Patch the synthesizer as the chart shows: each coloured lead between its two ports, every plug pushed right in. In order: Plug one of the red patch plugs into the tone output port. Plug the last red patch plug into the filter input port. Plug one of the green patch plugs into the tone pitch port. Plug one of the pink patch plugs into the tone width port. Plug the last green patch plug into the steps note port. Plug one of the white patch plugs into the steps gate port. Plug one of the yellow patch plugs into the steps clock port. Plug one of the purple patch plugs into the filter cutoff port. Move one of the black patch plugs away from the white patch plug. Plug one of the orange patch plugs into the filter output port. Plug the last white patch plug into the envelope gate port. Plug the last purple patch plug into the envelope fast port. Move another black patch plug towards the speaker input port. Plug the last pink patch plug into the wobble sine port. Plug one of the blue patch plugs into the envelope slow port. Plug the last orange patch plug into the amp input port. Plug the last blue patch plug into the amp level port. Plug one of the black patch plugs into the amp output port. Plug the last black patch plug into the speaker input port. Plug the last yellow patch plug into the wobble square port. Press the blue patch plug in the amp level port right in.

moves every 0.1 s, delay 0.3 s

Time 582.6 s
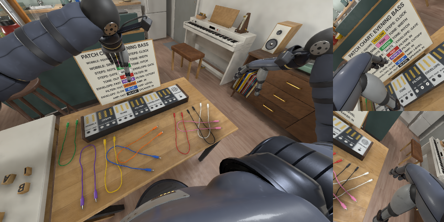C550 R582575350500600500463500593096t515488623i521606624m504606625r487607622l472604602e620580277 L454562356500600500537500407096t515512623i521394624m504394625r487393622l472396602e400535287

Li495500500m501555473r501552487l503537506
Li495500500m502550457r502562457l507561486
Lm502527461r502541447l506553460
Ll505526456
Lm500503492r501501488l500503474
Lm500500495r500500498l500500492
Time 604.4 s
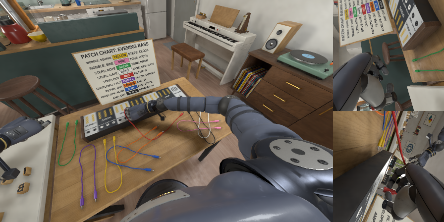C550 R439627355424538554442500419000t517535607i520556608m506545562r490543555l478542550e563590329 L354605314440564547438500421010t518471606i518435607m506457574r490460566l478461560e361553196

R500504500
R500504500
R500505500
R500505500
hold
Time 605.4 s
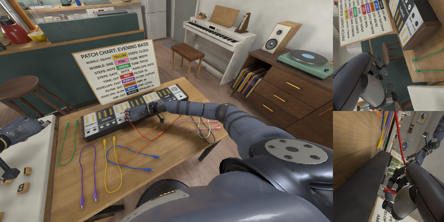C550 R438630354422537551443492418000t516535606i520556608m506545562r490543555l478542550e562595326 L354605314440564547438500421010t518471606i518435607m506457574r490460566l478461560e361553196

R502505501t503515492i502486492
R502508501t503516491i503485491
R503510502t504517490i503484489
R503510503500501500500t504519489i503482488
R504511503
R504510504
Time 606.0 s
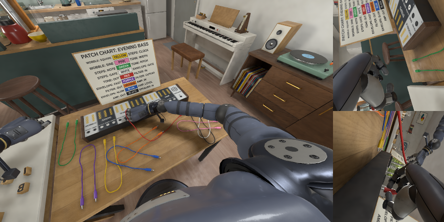C550 R439632355422537551443492418000t516536606i519556608m506545562r490543555l478542550e562597325 L354605314440564548438500421010t518471606i518435607m506457574r490460566l478461560e361553197

R503510505t505518489
R502511504
R501510503
R501509502
R501510501
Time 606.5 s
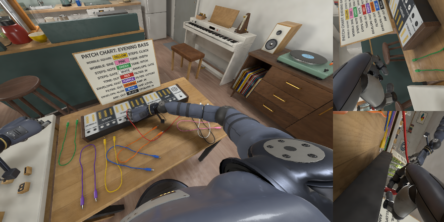C550 R439634355422536551443492418000t515537606i518557608m506545562r490543555l478542550e561598325 L354605314440564548438500421010t518471606i518435607m506457574r490460566l478461560e361553197

R502510502
R503510502
hold
hold
R501505501t504513493i503485491
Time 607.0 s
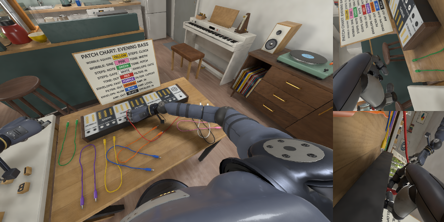C550 R439634355422536551443492419000t515537606i518557608m506545562r490543555l478542550e561599325 L354605314440564548438500421010t518471606i518435607m506457574r490460566l478461560e361553197

R500501499t501505498i501494498 L500501502
R500500499t500499500i500501500
Rt499498500i499502500
R502500499t500497501i500503500
R505498496t500496501i500504500
R513495492500499500500t501493501i499507499m500499505r500498504l501499503
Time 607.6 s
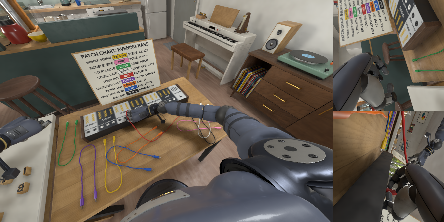C550 R439633354423537551442492419001t515535607i518558609m506545562r490543555l478542550e562598325 L354606314440564547438500421010t518471606i518435607m506457574r490460566l478461560e361553196

R520494488499498498500t502496500m500499506l500499503
R524492488497493495500t502498499m500500506r500498507l501498506
R526491491495488491500i500501500m500500506r500499504l500499503
R525493497494483486500m500500506
R525495502493480482500t501500500r500500502l500500502
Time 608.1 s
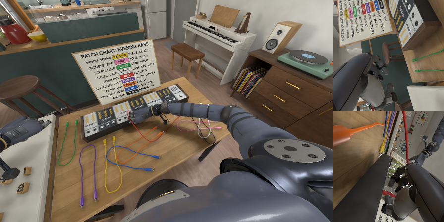C550 R446632350422539549444493417011t516528607i517565608m506544567r490542559l478541553e570593325 L354605314440564547438500421010t518471606i518435607m506457574r490460566l478461560e361553196

R527496505493479480500
R530497506495479479500r500500502
R532498508497479479500r500500502l501500502
R534499510498479478500
R535500511499479478500
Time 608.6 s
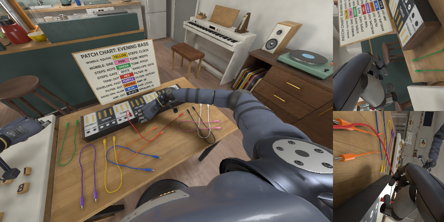C550 R461630348427566517473495404012t517528607i517566608m506544574r490541564l478539558e568577334 L354606314440564547438500421010t518471606i518435607m506457574r490460566l478461560e361553196

R536501511501479478500
R536503511503480478500
R536504512505480478500
R535505512506479478500e477483505
R534505511508480478500
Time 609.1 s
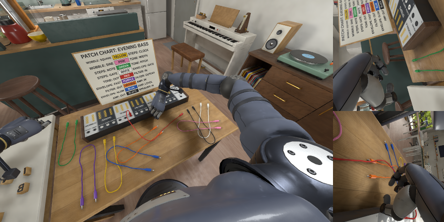C550 R481631353457590493511497401012t517528607i517566608m506544574r490541566l479539559e557567339 L354606314440564547438500421010t518471606i518435607m506457574r490460566l478461560e361553196

R532506511510480479500
R531508510510480480500
R528509509512480481500
R525510508513480481500
R521511507514481483500
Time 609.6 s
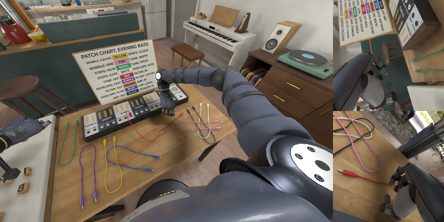C550 R502635359497600498546500411012t517528607i517566608m506544574r490541566l479539559e549560341 L354606314440564547438500421010t518471606i518435607m506457574r490460566l478461560e361553196

R518512506514483485500
R513512505510487490500
R508511503506492494500
R504507501503496497500
hold
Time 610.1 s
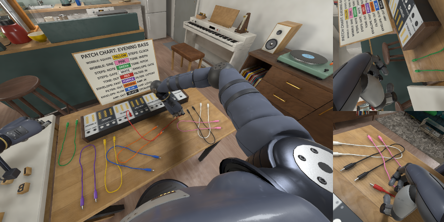C550 R515641364524594525574500432012t517528607i517566608m506544574r490541566l479539559e545559341 L354606314440564547438500421010t518471606i518435607m506457574r490460566l478461560e361553196

hold
R505505499501505500500
R510511500501509499500
R511515500500509499500
R508515500500508500500t500504500i500496500
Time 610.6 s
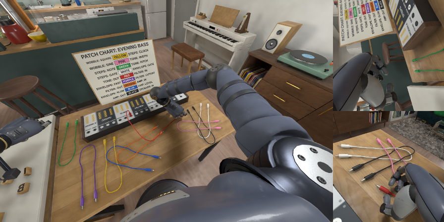C550 R517643365526592530577500436012t517528607i517566608m506544574r490541566l479539559e545560341 L354606314440564547438500421010t518471606i518435607m506457574r490460566l478461560e361553196

R504513500t500505500i500495500
R501510500i501495500
R500506499i501495500
Ri501495500
Rt499502500i500495500
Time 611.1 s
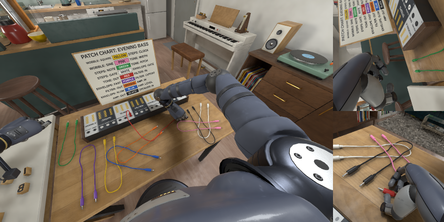C550 R521650364531591527567499426006t518532606i518562608m507544574r490541566l479539559e545565340 L354606314440564547438500421010t518471606i518435607m506457574r490460566l478461560e361553196

Rt499503500i500495500
Rt499502499i500497499
Rt500509495i502492495m500500498r500500498l500500498
R500500501t501515491i503486490m500500497r500500497
R500495501t501517491i503485490m500500497l501500497
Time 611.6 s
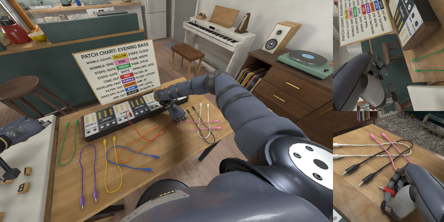C550 R521651365531591527567500426002t518534606i518557608m507544574r490541566l479539559e545565341 L354606314440564548438500421010t518471606i518435607m506457574r490460566l478461560e361553197

R500486500i502485491m500500497r500500497
R500480499t501511495i501489495m500500497r500500497l501501498
R500480500t501507497i501492497m500500497l500500498
R500484500m500500497r500500497l500500498
R501492500m500500497l500500498
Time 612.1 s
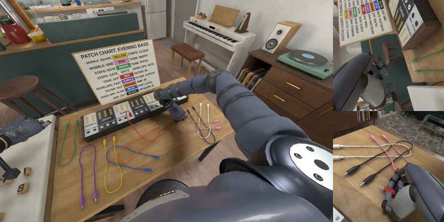C550 R521647364530591527568500426000t518535606i519556607m507544570r490541562l479539556e546562341 L354606314440564547438500421010t518471606i518435607m506457574r490460566l478461560e361553196

Ri501492495m500500497r500501497l500501498
R500500500
Rm500501497r500501498l500501498
R499499500500501501500
R498497500498503503500
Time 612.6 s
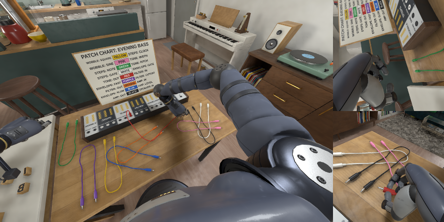C550 R521641364530591527568500426000t518535606i519556608m507544565r490541558l479540553e548559341 L354606314440564547438500421010t518471606i518435607m506457574r490460566l478461560e361553196

R496494500494506507500r499501499l500501499
R491491499490511513500
R485489497488514517500
R478488496487516520500t502509495r500501500
R473488495487516522500t501508496
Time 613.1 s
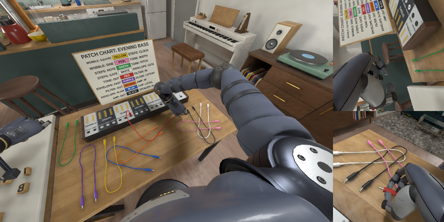C550 R519640364525595520562500422001t518535606i519556608m507545562r490542556l478542551e551559341 L354606314440564547438500421010t518471606i518435607m506457574r490460566l478461560e361553196

R467488495489516523500t501510495i502491495
R463489494491517523500t501512494i502489494
R459490493492517524500t502513493i503488492
R456491492493516525500t502515492i502486491e509509497
R455491492495517525500t503517490i502485489
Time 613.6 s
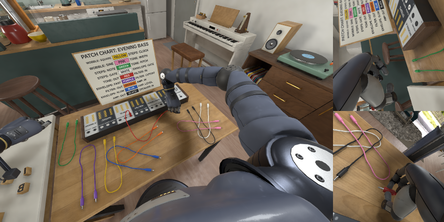C550 R503633361487599495535500406000t518535606i519556608m507545562r490543556l478542550e556562340 L354606314440564547438500421010t518471606i518435607m506457574r490460566l478461560e361553196

R455492493497517525500i504484490
R455494493498516526500
R455496494500517526500
R457498495502517526500
R460500496503516525500
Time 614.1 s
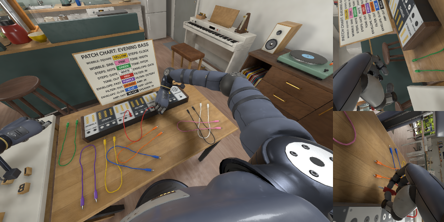C550 R477628357442582498504500400000t518535606i519555608m507545562r490543556l478542550e561570338 L354606314440564547438500421010t518471606i518435607m506457574r490460566l478461560e361553196

R464502498504515523500
R467504500505514521500
R474506502504510515500
R482506502503506508500
R490504501t502516491i503486490
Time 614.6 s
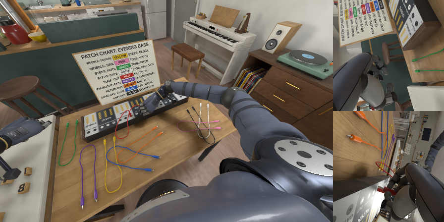C550 R454626357415548522474500403000t518535606i519555608m507545562r490543556l478542550e564585331 L354606314440564547438500421010t518471606i518435607m506457574r490460566l478461560e361553196

Rt501511494i502490493r500500499
Rt501507497i502493496m500500499
hold
Rt501508496
Rm500500501
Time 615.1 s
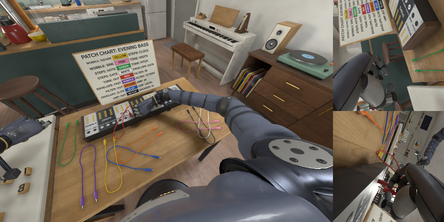C550 R447628358413538531467500406000t518535606i521555608m507545562r490543556l478542550e562589330 L354606314440564547438500421010t518471606i518435607m506457574r490460566l478461560e361553196

hold
hold
R499500499499500501500
R498500499497500502500
R498502499
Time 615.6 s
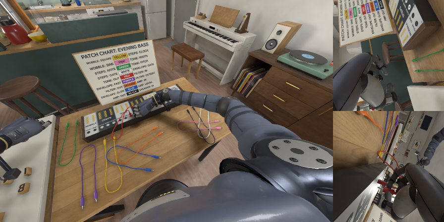C550 R447628358413538531467500406001t518535606i520555608m507545563r490543555l478542550e562589330 L354606314440564547438500421010t518471606i518435607m506457574r490460566l478461560e361553196

R498503499
R499504500
R500504500
R501504500
R501504500t503508496i500493496
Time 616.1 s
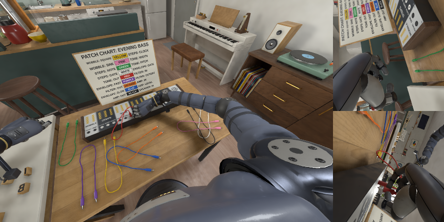C550 R446629358412537530467497406001t518535606i520555608m507545563r490543555l478542550e561591329 L354606314440564547438500421010t518471606i518435607m506457574r490460566l478461560e361553196

R500503500
hold
R500501499t502509495i500492495
Rt503511494i501490494
Rt503514493i502488493
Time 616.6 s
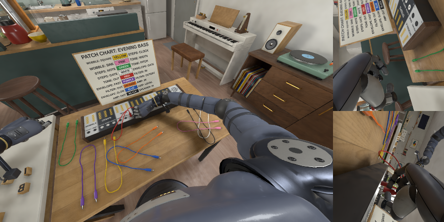C550 R446631358412537530467497406001t518535606i520555608m507545563r490543555l478542550e560591329 L354606314440564547438500421010t518471606i518435607m506457574r490460566l478461560e361553196

R500503500t504516491i503487492
R501505501t504517490i503485491
R502508501t504518490i503485490
R502510502
R502510502
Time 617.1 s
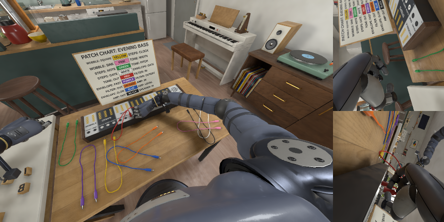C550 R446631358412537530467497406000t518535606i519555607m507545563r490543555l478542550e560592329 L354606314440564547438500421010t518471606i518435607m506457574r490460566l478461560e361553197

R503511502
R503511504
R502511504
R501510504
R500509503
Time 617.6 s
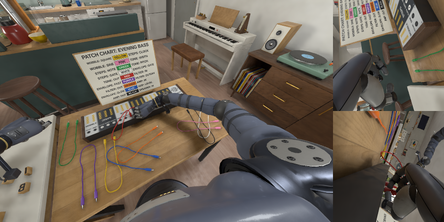C550 R446633359412537529467497406000t518536606i519556608m507545563r490543555l478542550e559593329 L354606314440564548438500421010t518471606i518435607m506457574r490460566l478461560e361553197

R501510502
R501510501
R502511501
R502511502
Rt502516491i504483489
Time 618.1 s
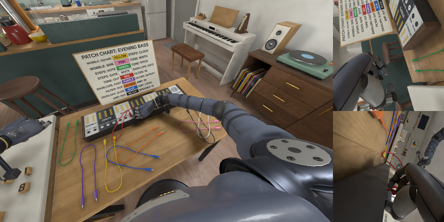C550 R446634359412537530467497406000t518536605i519556608m507545563r490543555l478542550e559593329 L354606314440564548438500421010t518471606i518435607m506457574r490460566l478461560e360553197

hold
hold
hold
R501505501t503512493i503487492 L500501503498495498500
R500501499t501504498i501495498 L500502505497490495500
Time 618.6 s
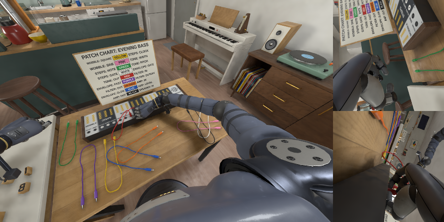C550 R446634359412537529467497406000t516536605i519556608m507545563r490543555l478542550e559594329 L354606314440564548438500421010t518471606i518435607m506457574r490460566l478461560e361553197

R499500499t500499500i500501500 L500504507495483492500
R500501500t500498500i500502500 L500505508494477489500
R502500499t500497501i500503500 L499505510495474487500
R506499498t500496501i500504500 L499507512496474486500e496502533
R514496496t500494501i499507500m500499505r500498504l500498504 L500508513497474486500
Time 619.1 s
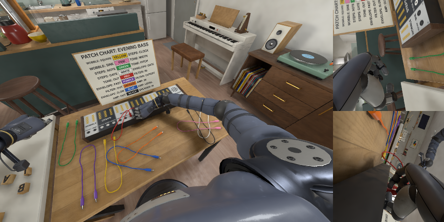C550 R446634358412537530467497406002t516534606i518558608m507545563r490543555l478542550e560593328 L354608315439574528459501409010t518471606i518435607m506457574r490460566l478461560e359554203

R523493494t501497500m500499506r500499503l500499503 L500509514498473486500
R533489495500502499500i499503500m500500506r500498507l501498506 L501511515500473486500
R540486497499505498500m500500506r500499504l501499503 L500512516502474486500
R546484502498509496500m500499505l500500502 L499513517503474486500
R549484506498513495500r500500502l500500502 L499514518504473487500
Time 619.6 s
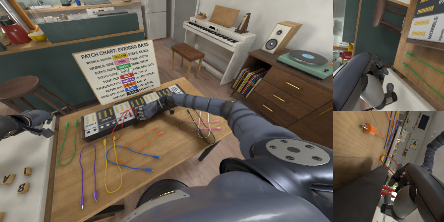C550 R457631356413538531465497406011t517529606i518565608m507544568r490541560l478540554e571590326 L354613321456590496510500400010t518471606i518435607m506457574r490460566l478461560e358557222

R550484509498514495500m499500502 L500514518506473488500
R550486511498513495500r500500502 L500514518508474488500e506508523
R549486512497513496500r500500502l500500502 L500515517509474489500e506507520
R549486512497513496500r500500502 L500516517510474489500
R549487513497512496500 L500517517511473490500
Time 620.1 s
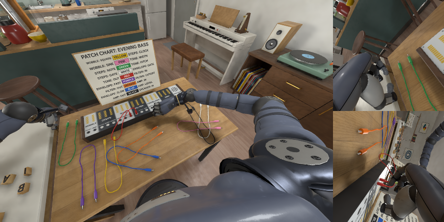C550 R484623360426547548445498417010t517529606i517565608m506543574r490540564l478540558e596577318 L355622331485598490557500418010t518471606i518435607m506457574r490460566l478461560e361562236

R549486514497511496500 L500516516511473492500
R550487514497512496500 L500516515512474494500
R550487514497512497500 L500516514514474495500
R549488514497512497500 L501516512514473496500
R549487515496513497500 L501516511514473497500
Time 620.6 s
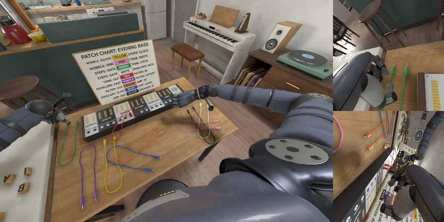C550 R512616368443555561426498432010t517529606i517565608m506544574r490540566l478540559e612563306 L355630341504600508590500457010t518471606i518435607m506457574r490460566l478461560e366570246

R549488515495515496500 L501517510514474498500e512515514
R549488515495516496500 L501518509513477499500e512514514
R545489514494518497500 L500516507510483501500
R538490512494519497500 L502514505506489501500
R525494508495516497500 L503508504503495500500t501503501
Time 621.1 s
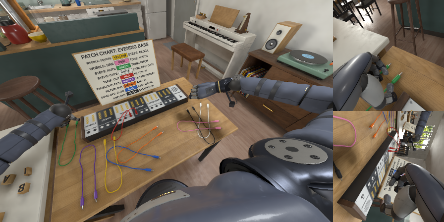C550 R541609376464563569411499454010t517529606i517565608m506544574r490541566l478540559e620551294 L355639348498594535600500504009t517470606i518435607m506457574r490460566l478461560e372578253

R514497505496512498500
R506499503498507499500 Lt501505501
hold
Lt501505501
Lt501506502
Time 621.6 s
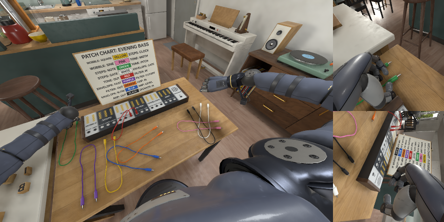C550 R554606380485570569402500479010t517529606i517565608m506544574r490541566l478540559e622546289 L355643349495591541599499514008t517469606i518435607m506457574r490460566l478461560e374581255

hold
Lt502507502
R501502501
Lt502507502
hold
Lt502507501
Lt502508501
hold
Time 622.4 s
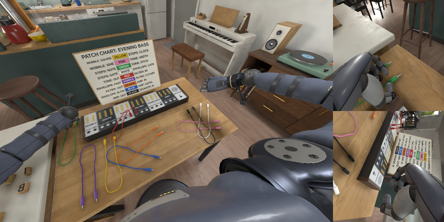C550 R554606380485570570402500479010t517529606i517565608m506544574r490541566l478540559e622546289 L354643349494591541599499515009t517470605i518435607m506457574r490460566l478461560e374581255

L504504504
L501510507499501501500
L499515508499502501500t502507501
L499518507
L500517505t500501501i500504500
L502513504t499499501
L503508502t499498500i500504500
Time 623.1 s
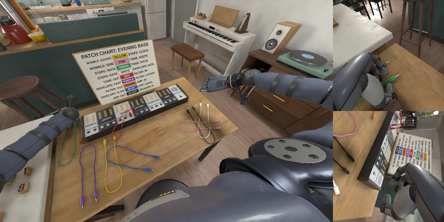C550 R554606380485570570402500479010t517529606i517565608m506544574r490541566l478540559e622546289 L352648350495591540599500513012t518473606i518435607m506457574r490460566l478461560e376583257

L502505500t500497501i500504501
L502505500499501500500t500497501i501504501
Lt500497501i501504501
L501505500t499497500i500505500
Lt499497500i500505500
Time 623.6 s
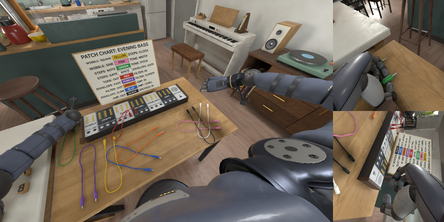C550 R554606380485570570402500479010t517529606i517565608m506544574r490541566l478540559e622546289 L352651351495591540599500513005t518469606i518440608m506457574r490460566l478461560e377585258

L501503500t499498498i500503498
L502500500t501491495i502509494m500500497r500500497l501500498
L502493501t501485491i503514490
L502483501t502484491i503515490m500500497r500500497l501500497
L502478501t502484491i503517490m500500497r500500497e494489498
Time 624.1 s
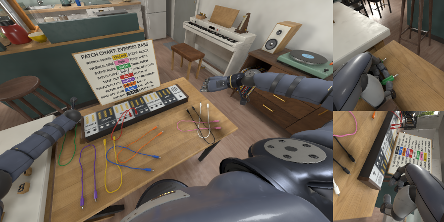C550 R554606380485570569402500479010t517529606i517565608m506544574r490541566l478540559e622546289 L352651351495592540599500513001t518466605i519444607m506457573r490460565l478461559e377585257

L502480500m500500497r500500497l501500498e494489499
L501487501m500500497r500500497l500500498
L499495500t502487493i502513492m500500497r500500497l500500498
Lt502492496i501509495m500500497l500500498
Lt502493497i501508496m500500497r500499497l500499498
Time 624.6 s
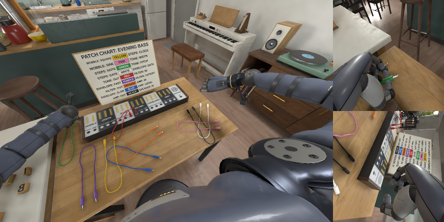C550 R554606380485570570402500479010t517529606i517565608m506544574r490541566l478540559e622546289 L353642351495592540599500512000t517465605i519444608m506457568r490460561l479461555e375581257

Lm500500497l500499498
Lm500499498l500499498
hold
L500499500500501500500m500499499r499499499l500499499
L501497500498505500500
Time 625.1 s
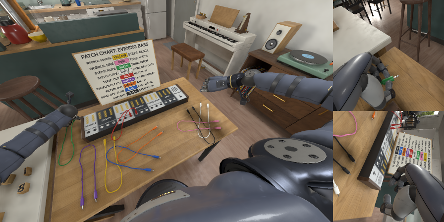C550 R554606380485570569402500479010t517529606i517565608m506544574r490541566l478540559e622546289 L353642351495592540599500512000t518465606i519444608m506456563r490459557l478459552e375580257

L502494500495510500500
L505490500491518501500r500498499
L508488500488524501500
L510487500487526502500
L513488499487527503500e493485497
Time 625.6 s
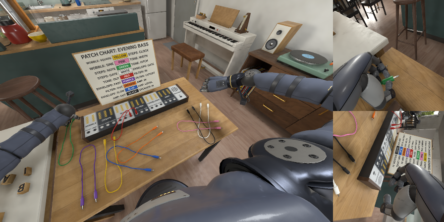C550 R554606380485570569402500479010t517529606i517565608m506544574r490540566l478540559e622546289 L354640351500594533600501496000t518465606i519444608m506455562r490458556l478458551e373578255

L516489499487528504500e494485498
L519490499488528506500e496487500
L521490499489527507500
L523490499489527508500
L525491498490527509500
